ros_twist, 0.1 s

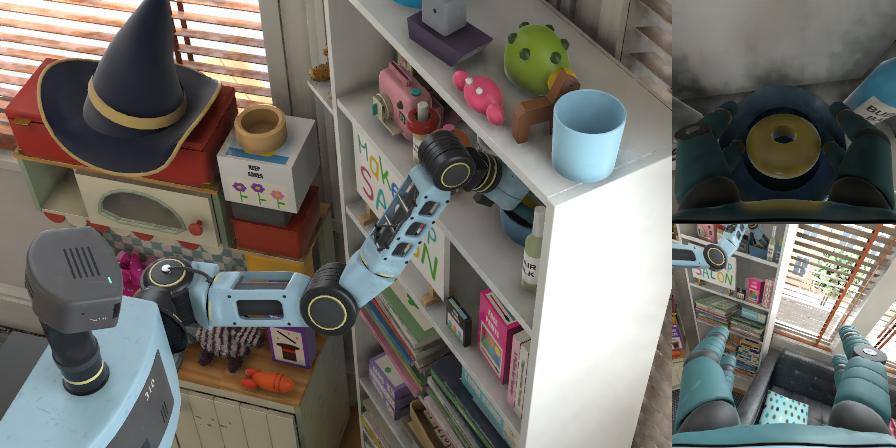R 324 -338 1405, 56 82 -11, 81 -52 26, 112, tips 19 -66 131, 19 66 131, -19 66 131, -19 -66 131. L 625 485 1518, 64 46 -61, 59 -81 0, 95, tips 19 55 131, 19 -56 131, -19 -46 131, -19 46 132. Camera 735 -711 2695, -25 65 -72, 95 30 -6

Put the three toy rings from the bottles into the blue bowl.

right_twist: {linear: {x: 0.000, y: 0.000, z: 0.000}, angular: {x: 0.00, y: 0.00, z: 0.00}}
right_gripper: {position: 0.112}
right_thumb: {thumb_x: 0.000, thumb_y: 0.000, thumb_z: 0.000}
right_index: {index_x: 0.000, index_y: 0.000, index_z: 0.000}
right_middle: {middle_x: 0.000, middle_y: 0.000, middle_z: 0.000}
right_ring: {ring_x: 0.000, ring_y: 0.000, ring_z: 0.000}
left_twist: {linear: {x: 0.000, y: 0.000, z: 0.000}, angular: {x: 0.00, y: 0.00, z: 0.00}}
left_gripper: {position: 0.096}
left_thumb: {thumb_x: 0.000, thumb_y: 0.000, thumb_z: 0.000}
left_index: {index_x: 0.000, index_y: 0.000, index_z: 0.000}
left_middle: {middle_x: 0.000, middle_y: 0.000, middle_z: 0.000}
left_ring: {ring_x: 0.000, ring_y: 0.000, ring_z: 0.000}
